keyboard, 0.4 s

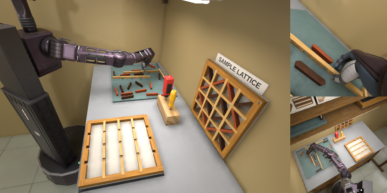R 18 573 1115, 0 100 0, -20 0 98, 19, tips 12 23 105, 20 54 105, 6 55 105, -8 34 55, -18 32 50. Base. Camera 614, 3 61 79, 100 -5 0

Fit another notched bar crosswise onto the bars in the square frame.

> f12 s1
